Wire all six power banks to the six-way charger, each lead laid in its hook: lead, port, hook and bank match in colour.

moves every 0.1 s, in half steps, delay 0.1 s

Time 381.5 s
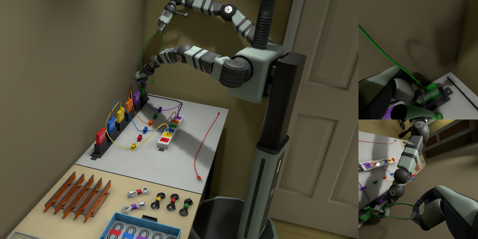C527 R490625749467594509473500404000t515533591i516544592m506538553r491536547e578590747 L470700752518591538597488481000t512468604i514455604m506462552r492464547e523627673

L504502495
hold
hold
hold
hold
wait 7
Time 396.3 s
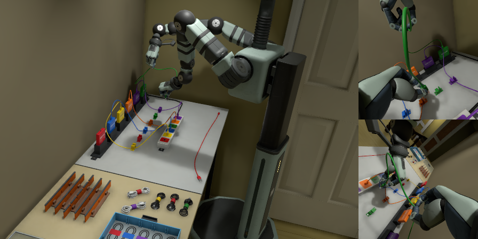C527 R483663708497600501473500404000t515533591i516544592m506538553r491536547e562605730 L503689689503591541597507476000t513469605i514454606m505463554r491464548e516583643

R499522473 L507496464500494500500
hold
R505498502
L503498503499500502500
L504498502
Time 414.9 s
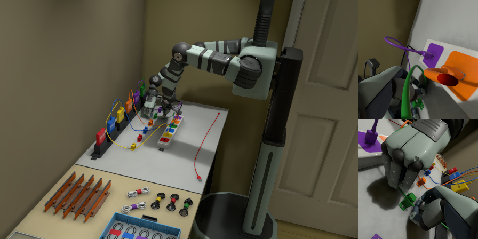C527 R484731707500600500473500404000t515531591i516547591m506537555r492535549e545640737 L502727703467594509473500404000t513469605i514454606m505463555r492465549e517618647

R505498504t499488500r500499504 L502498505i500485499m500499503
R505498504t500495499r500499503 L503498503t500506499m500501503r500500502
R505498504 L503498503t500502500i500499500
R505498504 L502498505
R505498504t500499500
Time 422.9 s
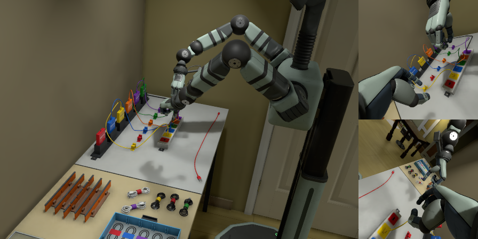C527 R517672641500600500476500403006t515526591i515553591m506537562r492534555e581589678 L507674605508595531582512444013t513479605i513443605m506463563r492466555e555582538

L479504479509468484500
L479502479509470484500
L480502480509472484500
L489502486504482491500
hold
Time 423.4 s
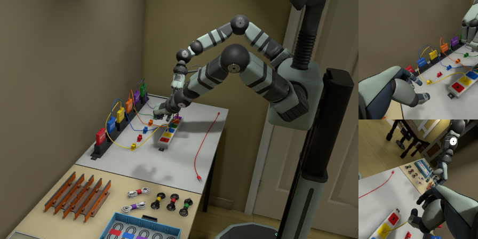C527 R517672640500600500476500403006t515526591i515553591m506537562r492534555e581589678 L500675599512589543596501471013t513479605i513443605m506463563r492466555e554584534

hold
L504498502500500500500
hold
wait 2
R502500501 L502498501
R501500503 L501498503
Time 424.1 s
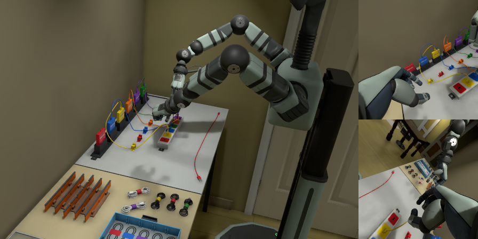C527 R517672640500600500476500403006t515526591i515553591m506537562r492534555e581589678 L499676599512589544596500474013t513479605i513443605m506463563r492466555e554584534

hold
hold
hold
hold
R505500498501504498500
R508502493501512494500
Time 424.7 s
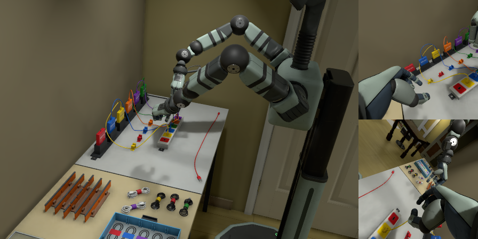C527 R516672641500600500476500403006t515526591i515553591m506537562r492534555e581589678 L499676599512589544596500474013t513479605i513443605m506463563r492466555e554584535

R513506486500522489500
R518510480502532486500
R525516474505542480500
R532522473506552476500
R538524473509560475500
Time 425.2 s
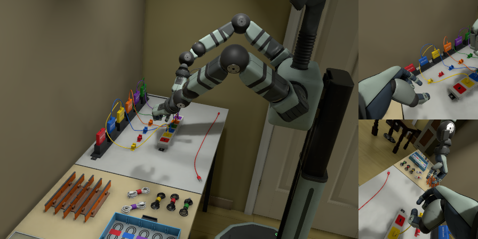C527 R520675636512599500453506412006t515526591i515553591m506537562r492534555e582587676 L499676599512589544596500474013t513479605i513443605m506463563r492466555e554584535

R545528478511566476500
R550528485513570480500e508482482
R554526496517570486500e510480483
R556522507518568493500e510478478
R556518516519566502500e511478476
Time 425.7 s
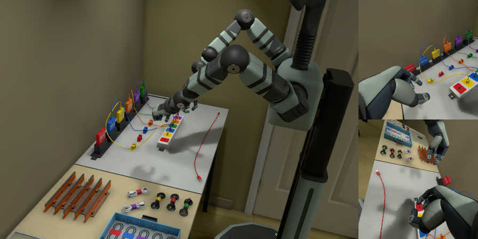C527 R533682631530595497414526457006t515526591i515553591m506537562r492534555e585581671 L499676599512589544596500474013t513479605i513443605m506463563r492466555e554584534

R553512524518562508500e511478476
R548502530516554514500e511480476
R542494534513546519500e512482477
R534490531512536523500e512486479
R529484528510528522500e510488483
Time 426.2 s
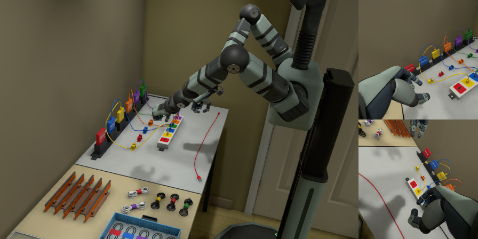C527 R546684638519598497403520512006t515526591i515553591m506537562r492534555e589574664 L499676599512589544596500474013t513479605i513443605m506463563r492466555e553584535

R522482525506522520500e507490485
R516484518503516517500e505492489
R511488514501510512500
R507492508501504507500
hold
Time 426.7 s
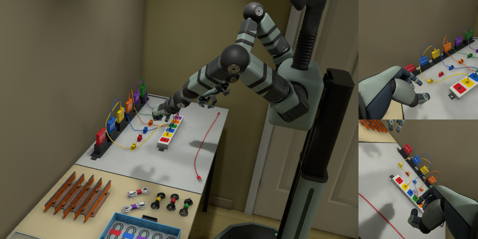C527 R550680644502600500405502530006t515526591i515553591m506537562r492534555e591571661 L499676599512589544596500474013t513479605i513443605m506463563r492466555e553584535

hold
hold
R502530501499500502500
R504560502
R502570501
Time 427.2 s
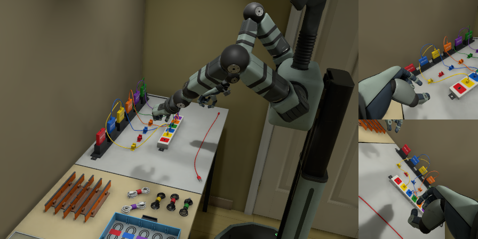C527 R550683644500600500405500531006t515526591i515553591m506537562r492534555e589573659 L499675599512589544596500474013t513479605i513443605m506463563r492466555e553584535

R500570500
R502570501
R504568502
R504568502
R504568500
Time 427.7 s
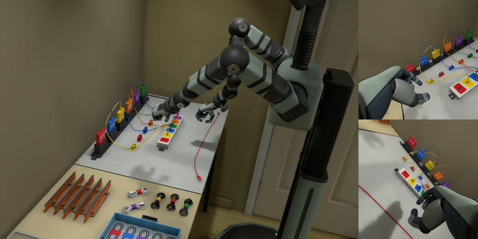C527 R550702644500600500405500531006t515526591i515553591m506537562r492534555e576590654 L499676599512589544596500474013t513479605i513443605m506463563r492466555e554584535

R503564499
R502558501
R504538502
R504516502
R502504501
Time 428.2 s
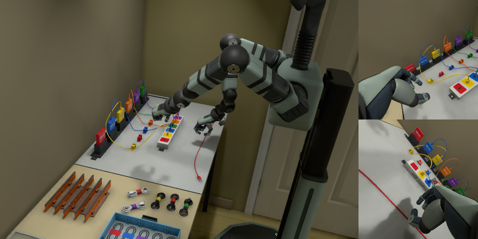C527 R550718644500600500405500531006t515526591i515553591m506537562r492534555e569605652 L499676599512589544596500474013t513479605i513443605m506463563r492466555e554584535

hold
hold
R505516504
R506532507500498500500
R506538507500496500500e492538514
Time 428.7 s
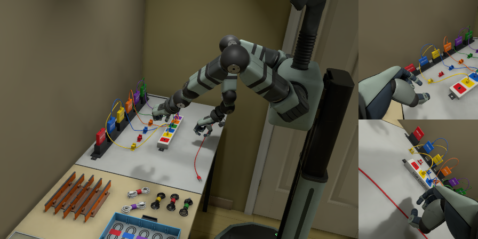C527 R550721645500600500405500531006t515526591i515553591m506537562r492534555e569608652 L499675599512589544596500474013t513479605i513443605m506463563r492466555e554584535

R505538509
R505534504
R504530502e496534518
R503524499e497532525
R502516501e499522522
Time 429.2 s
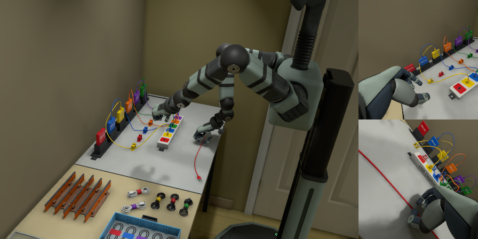C527 R551731646500600500404500529006t515526591i515553591m506537562r492534555e567618655 L499676599512589544596500474013t513479605i513443605m506463563r492466555e554584535

R502508501
Ri499501501
hold
Rt499500501
Rt500502501i500500502
Rt500504501i500497502
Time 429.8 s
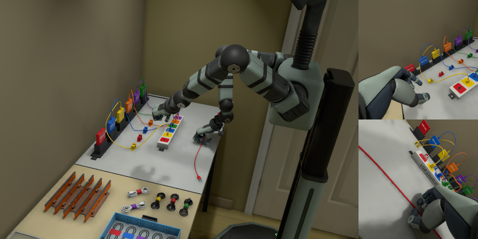C527 R551732646499600500404499529006t515526590i515552590m506537562r492534555e567620657 L499676599512589544596500474013t513479605i513443605m506463563r492466555e553584535

Ri500496501
Rt500503500i500496501
Rt500503500i500496501
Ri500496501
Rt500503500i500496501
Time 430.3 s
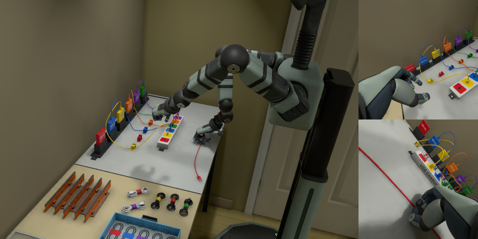C527 R550732646499600500404499529000t515530590i515548591m506537562r492534555e567620657 L499676599512589544596500474013t513479605i513443605m506463563r492466555e553584535

R509506500t500503501i500496501
Rt500503501i500496501
Rt500504500i500496500
Rt500504500
Rt500501499i500499499
Rt501504498i501496498m500500499r500500499
Rt501506496i501493496m500500497r500500497
hold
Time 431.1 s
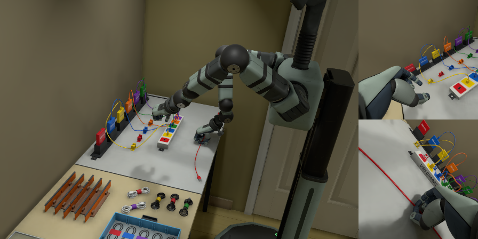C527 R551732646499600500404499529000t515533590i516545591m506537562r492534555e567620658 L499676599512589544596500474013t513479605i513443605m506463563r492466555e553584535

Rm500500497
Rm500500497r500500498
Rr500500498
Rm500500497r500500498
R507504499r500500498
R507496499m500500498r500500498
R506486501m500500498r500501498
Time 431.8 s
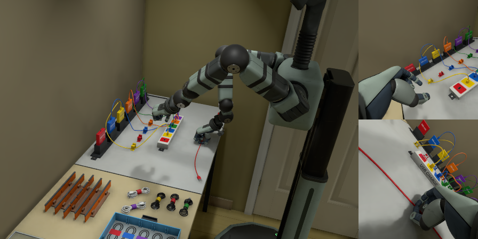C527 R551732646499600500404499529000t515533590i516545591m506537555r492534550e567620657 L499676599512589544596500474013t513479605i513443605m506463563r492466555e553584535

R504466502m500500498r500501498
R502448501500498500500m500501498
R500436500500496500500r500501499
R497430501502492501500r500501499
R492424503503482503500
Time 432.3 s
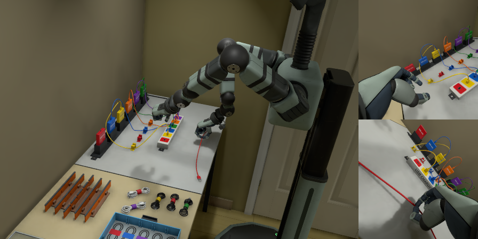C527 R551722646500600500404500528000t515533590i516544591m506538553r492535548e568610658 L499675599512589544596500474013t513479605i513443605m506463563r492466555e553584535

R485422504505472504500
R482420505507468503500
R482420505507466503500
R480420504506464505500e557436563
R480420504506464505500e562444563
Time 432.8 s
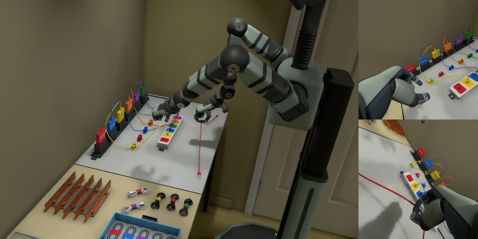C527 R546701647496600505400496503000t515533590i516544591m506538552r492536547e578588667 L499676599512589544596500474013t513479605i513443605m506463563r492466555e553584535

R482420505506464505500e565450555
R482420505507464503500e566456549
R482420505509464504500
R480420504508464506500
R480420506506466505500
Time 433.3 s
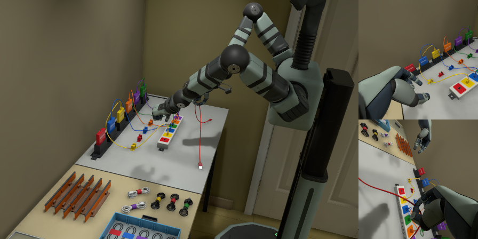C527 R540678649489599510405493469000t515533590i516544591m506538552r492536547e596574681 L499675599512589544596500474013t513479605i513443605m506463563r492466555e554584535

R482420507507466503500
R482420505507466503500
R482418505507466503500
R482418505506466505500
R485418504506468505500
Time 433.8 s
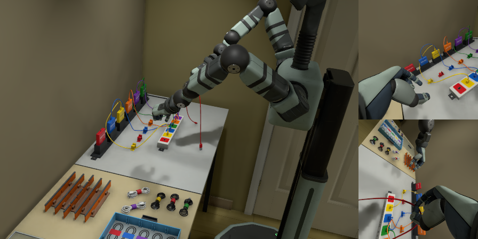C527 R535656650482598512420493440000t515533590i516544591m506538552r492536547e612567687 L499676599512589544596500474013t513479605i513443605m506463563r492466555e554584535

R487418505507468503500
R487416505507468503500
R485416504507468503500
R485416504507468503500
R486416502507466503500
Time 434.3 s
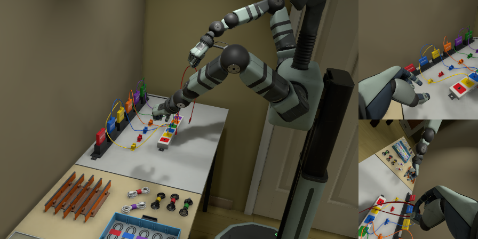C527 R530633652474596512443495418000t515533590i516544591m506538552r492536547e619564687 L499675599512589544596500474013t513479605i513443605m506463563r492466555e553584535

R487418505507468503500
R487418505506468505500
R489422504505470504500
R495452502504482502500
hold
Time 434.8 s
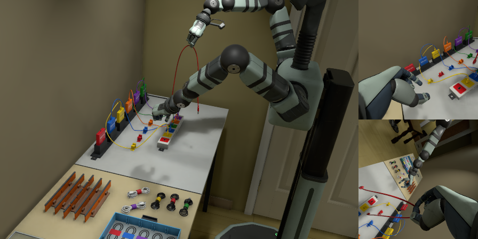C527 R525611653467594509471499404000t515533590i516544591m506538552r492536547e617564685 L499676599512589544596500474013t513479605i513443605m506463563r492466555e553584535

R502498501
R504500502500500500500
hold
R503500499
hold
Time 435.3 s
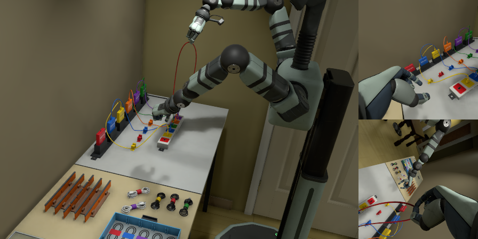C527 R525609653467594509473500404000t515533590i516544591m506538552r492536547e617564684 L499675599512589544596500474013t513479605i513443605m506463563r492466555e554584535

hold
hold
hold
hold
hold
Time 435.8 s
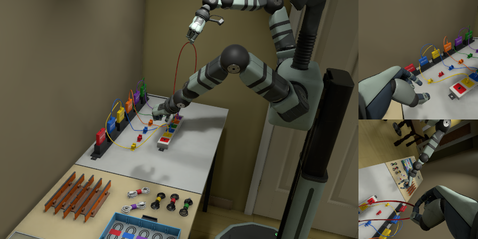C527 R525609653467594509473500404000t515533590i516544591m506538552r492536547e617564684 L499676599512589544596500474013t513479605i513443605m506463563r492466555e554584535

hold
hold
hold
hold
hold
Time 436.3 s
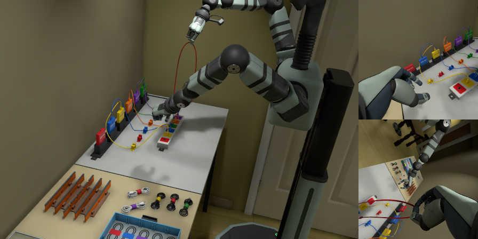C527 R525609653467594509473500404000t515533590i516544591m506538552r492536547e617564684 L499676599512589544596500474013t513479605i513443605m506463563r492466555e554584535

B503500500
B510499500
B520499500
B531498499
B539498499
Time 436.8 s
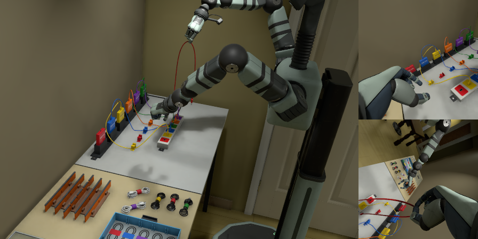C527 R522608654467594509473500404000t515533590i516544591m506538552r492536547e612564685 L496675600512589544596500474013t513479605i513443605m506463563r492466555e549585536

B544498499
B546498499
B546497499
B542497499
B536498499
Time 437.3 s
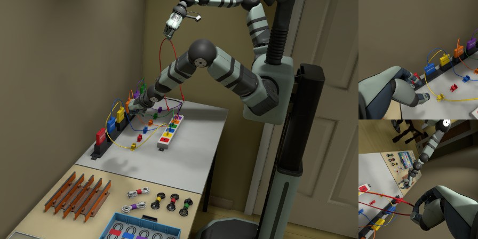C527 R497609662467594509473500404000t515533590i516544591m506538552r492536547e590564693 L472676609513589544596499473013t513479605i513443605m506463563r492466555e526584544

B529499499
B520499500
B509499500
hold
hold
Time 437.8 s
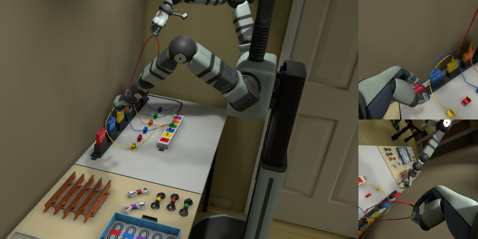C527 R484609667468594509472500404000t515533590i516544591m506538552r492536547e578563697 L459676613513589543596499473013t513479605i513443605m506463563r492466555e514584548

hold
hold
hold
hold
hold
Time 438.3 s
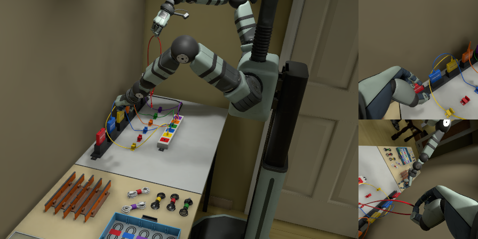C527 R485609667467594509472500404000t515533590i516544591m506538552r492536547e577564697 L460676613513589543596500473013t513479605i513443605m506463563r492466555e513584548

hold
hold
hold
hold
R490502474
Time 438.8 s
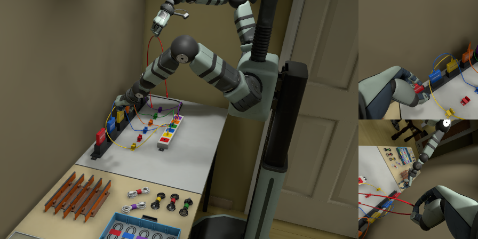C527 R486609667467594509472500404000t515533590i516544591m506538552r492536547e578564697 L460675613512589544596500473013t513479605i513443605m506463563r492466555e513584548

R484502447 L501500498
R482500437 L498510486
R480498436 L493522473
R480500436 L487530466500498500500
R482500437 L486534467
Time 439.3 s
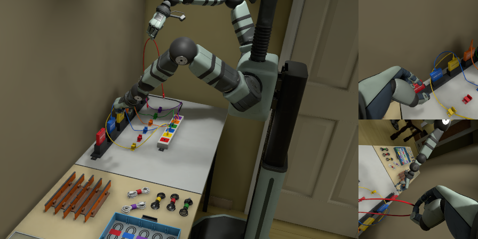C527 R481609655467594509472500404000t515533590i516544591m506538552r492536547e572563691 L459678610512589543596500473013t513479605i513443605m506463563r492466555e513586547

R481502439 L493528482
R480500441 L500518500
R482500442499498502500 L505508513
R484500442 L508504521
R482502442 L509502524
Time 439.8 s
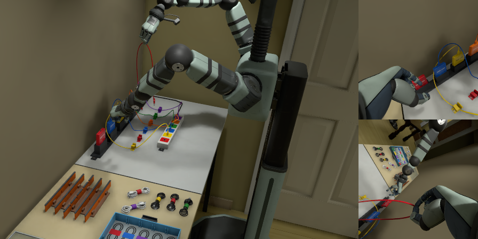C527 R475610637467594509473500404000t515533590i516544591m506538552r492536547e564564681 L456685607512589544597500474013t513479605i513443605m506463563r492466555e510591546

R483500444 L510502522
R491500465 L507502514
hold
hold
hold
